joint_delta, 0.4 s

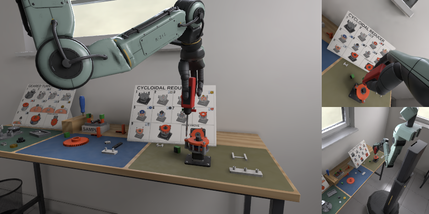R joints 37 3 118 25 -93 -38, 497 -191 1032, 0 -2 -100, 99 15 0, 35, tips 24 28 149, 26 83 150, 5 82 150, -16 77 145. Torso joints 808. Base. Camera -147 -390 1096, 89 42 -17, 43 -90 -1

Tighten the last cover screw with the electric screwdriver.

R513500556449486604485t499535488i500477493m500489496 B500500500
